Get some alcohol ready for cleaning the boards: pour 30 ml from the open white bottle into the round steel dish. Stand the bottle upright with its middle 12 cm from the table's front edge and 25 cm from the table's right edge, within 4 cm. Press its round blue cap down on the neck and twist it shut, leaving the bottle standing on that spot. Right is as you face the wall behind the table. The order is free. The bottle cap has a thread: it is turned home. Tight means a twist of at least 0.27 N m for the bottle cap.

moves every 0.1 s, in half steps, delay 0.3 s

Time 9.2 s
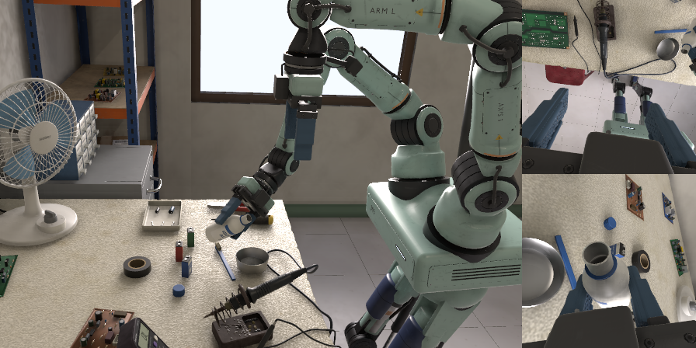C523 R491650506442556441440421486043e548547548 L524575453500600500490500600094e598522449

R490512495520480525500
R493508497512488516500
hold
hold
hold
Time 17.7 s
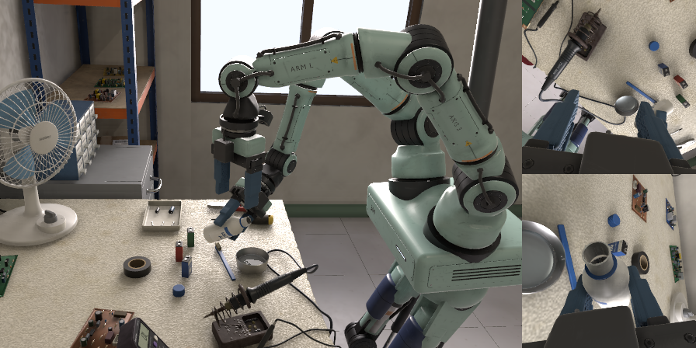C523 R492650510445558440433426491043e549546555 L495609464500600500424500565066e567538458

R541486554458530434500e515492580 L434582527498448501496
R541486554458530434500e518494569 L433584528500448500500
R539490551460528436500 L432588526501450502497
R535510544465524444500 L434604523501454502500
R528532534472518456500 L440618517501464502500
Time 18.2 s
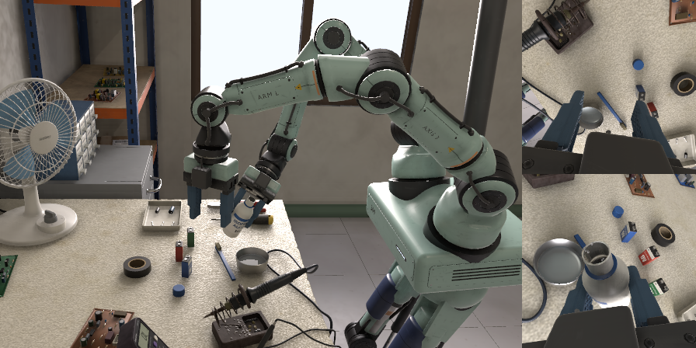C523 R500648520457560432410463524043e552543573 L483625470500600500406500535059e554551465

R517550520483512473500 L453624511500476500500
R508560509 L463620505
R502552503 L475600502
R501540502 L485576498499498503500
R501524502 L490546499
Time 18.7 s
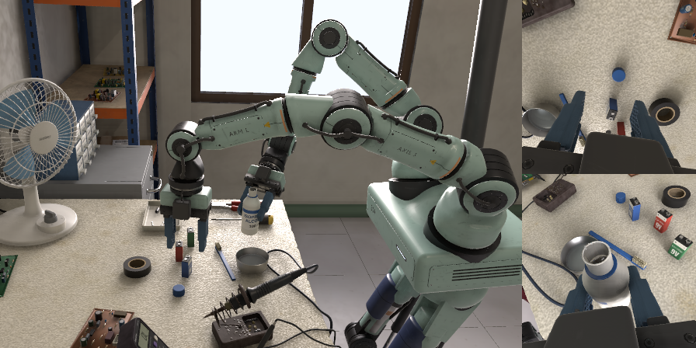C523 R505651527466558426408497540043e551547579 L472643473500600500400500510056e545568470

R500512500
L497508499
hold
hold
hold
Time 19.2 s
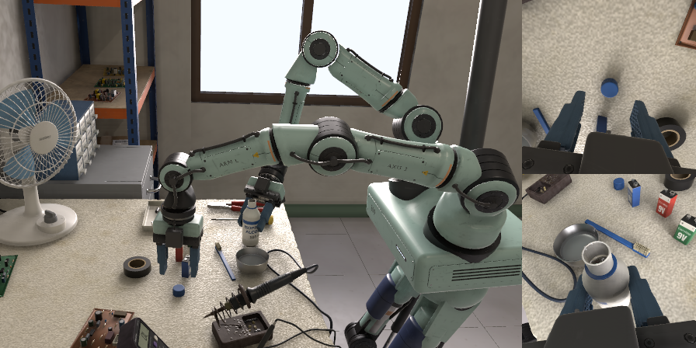C523 R506658527466558426409500541043e546553579 L468658474499600500400499508056e541580471

L500514500500500500496
L500530500500500500491
R500502500499500498500 L500550500
L498558501500500500497
L498556501
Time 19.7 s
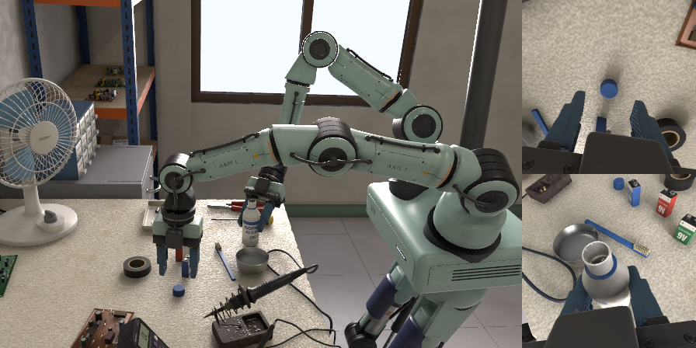C523 R506658527466558426409499541043e546553579 L468658474499600500400499508047e541581471

R500502500500500500500 L498546501
L500530500
hold
hold
L500502500500500500460
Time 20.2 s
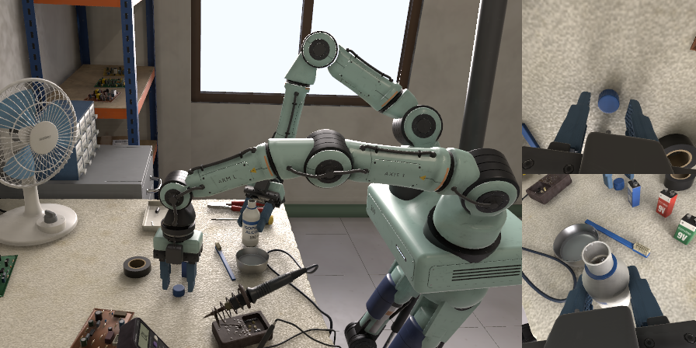C523 R506658527466557425409500541043e546553579 L468668474499600500400499508044e540588472

L500500500500500500460
L500500500500500500464
hold
hold
hold
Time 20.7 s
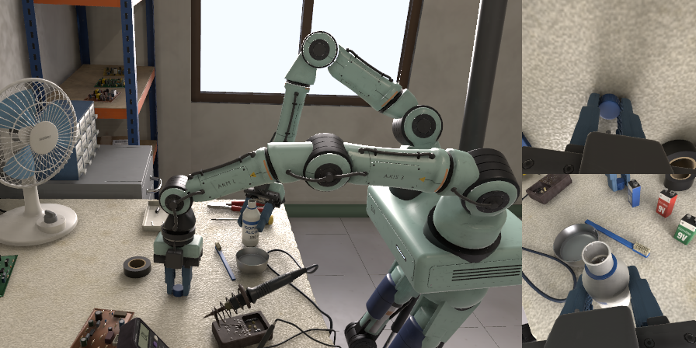C523 R506658527466557425409500541043e546553579 L468670474499600500400499508024e540588472

L502480503
L505458508
L510426515
L514402522
L522384531499496498500
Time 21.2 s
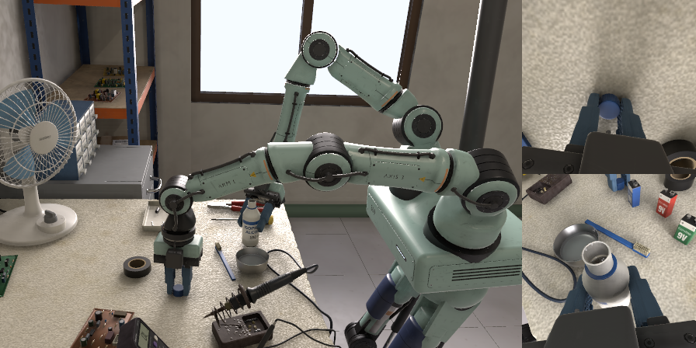C523 R506658527466557425409500541043e546553579 L468669474499600500400499508024e540586471

L529378543499492498500
L542390563499484498500
L557410583502476499500
L568436601502466499500
L576454610502460499500
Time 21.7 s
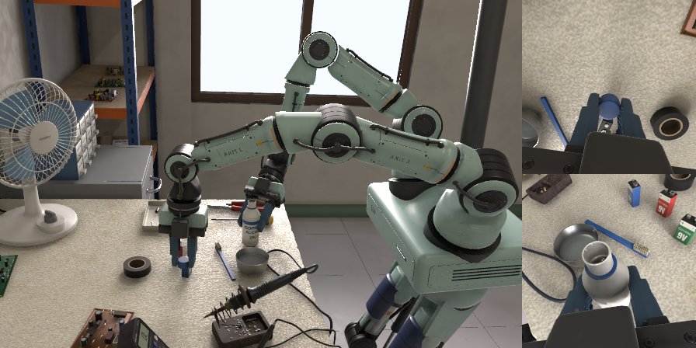C523 R506658527466557425409500541043e546553579 L472649479499600500400499505024e545567474

L579466618500456500500
L580472620500456500500
L582474619500456500500
L581474617500456500500
L580474615500456500500e546458554
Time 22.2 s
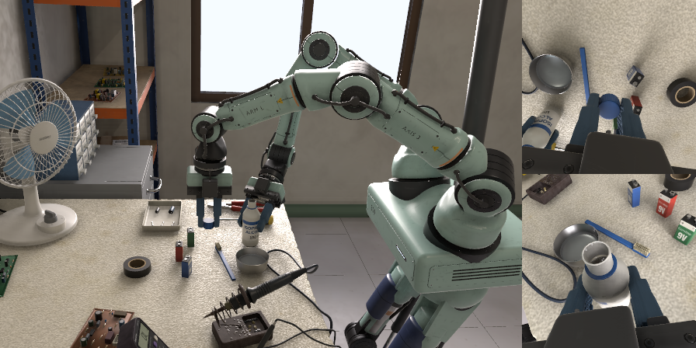C523 R506658527466557425409500541043e546553579 L485637499499600500402499482024e554550483

L576476613500456500500
L566488598500462500500
L553504580500470500500
L535522551
L520534528501490497500
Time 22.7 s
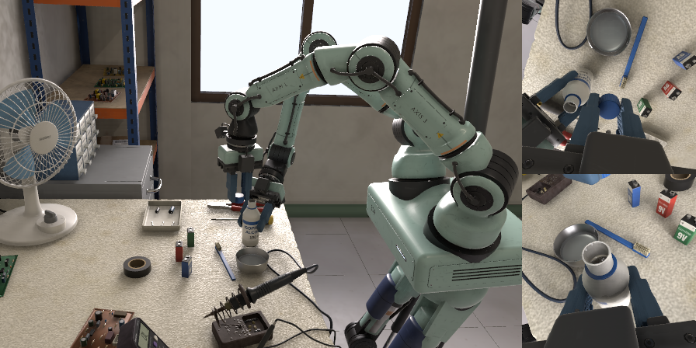C523 R506658527466557425409500541043e546553579 L501633522499600500411499454024e563542494

L506528510
hold
hold
L500502500
hold
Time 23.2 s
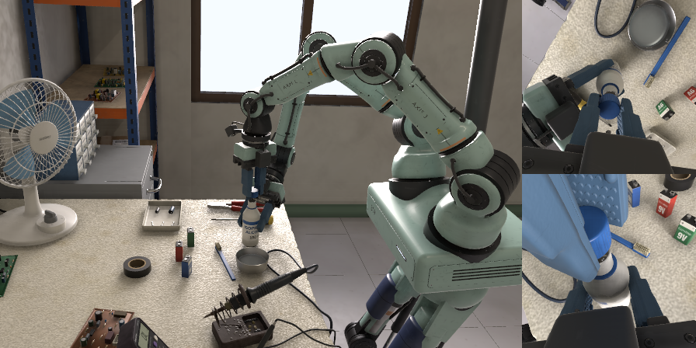C523 R506658527466557425409500541043e546553579 L507637530500600500417500445024e564543498

hold
L499502498
L496504498
L495508496
L496512498
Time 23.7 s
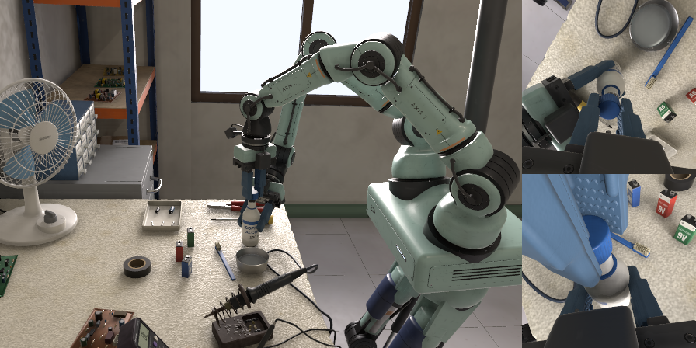C523 R506658527466557425409500541043e546553579 L507637530500600500417500445024e564543498

L499514498
L500514500
L500514500
L500514500
L500516500
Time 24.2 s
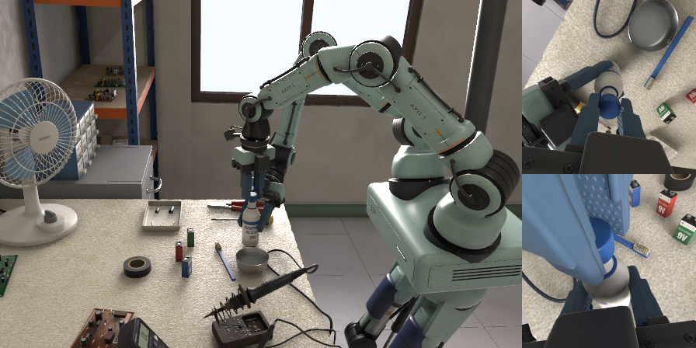C523 R506658527466557425409500541043e546553579 L506639530500600500417500445024e563544498

L500516500
L500514500
L500514500
R500500500 L500500500
hold
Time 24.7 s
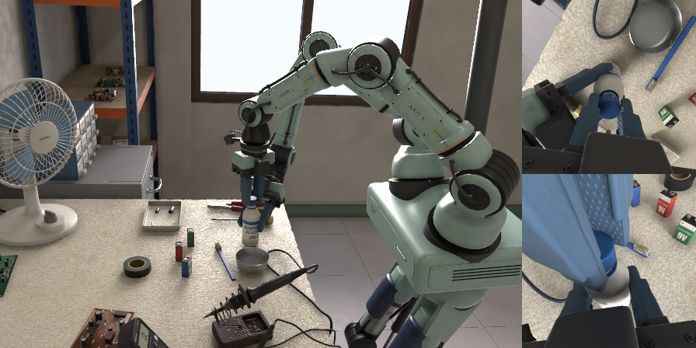C523 R506658527466557425409500541043e546553579 L506641530500600500417500445024e563545499

hold
hold
hold
hold
L500502500498514501500
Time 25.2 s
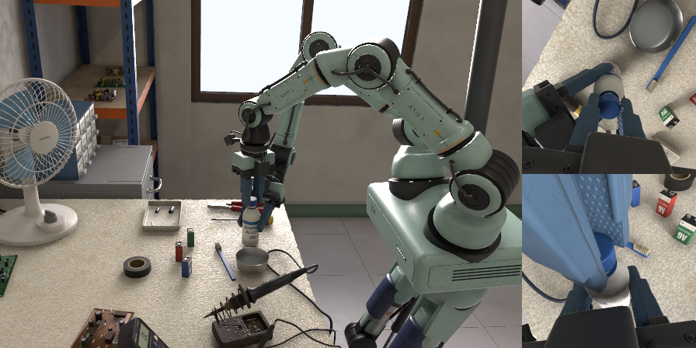C523 R506658527466557425409500541043e546553579 L506641529500600500417500445024e563545499

L500504500498540501500
L500508500500572500500
L500510500500600500500
L499508498500618500500
L499508498500628500500
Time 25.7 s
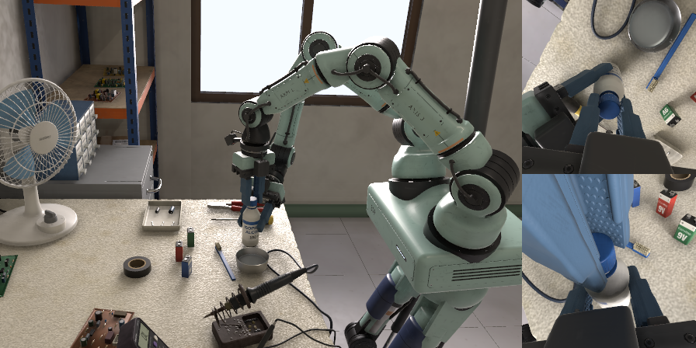C523 R506658527466557425409500541043e546553579 L506641530500600500411500453024e562545498

L499508498500632500500
L499510498500632500500
L499510498498632501500
L499510498498632501500
L499508498498634501500
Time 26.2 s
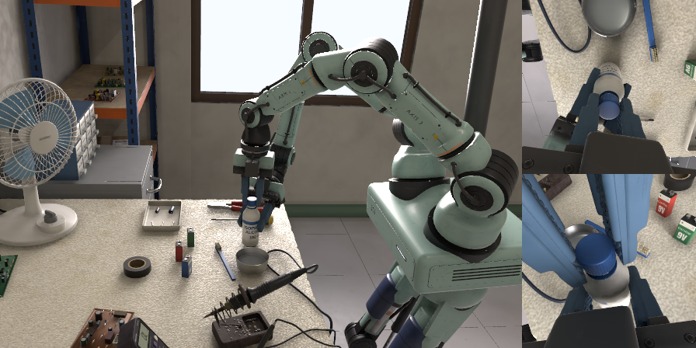C523 R505658527466557425409500542043e546553579 L506641530500600500404500530024e559546492

L499508498500634500500
L499510498499634498500
L497510499497632499500
L497510499498632501500
L497510499498632501500
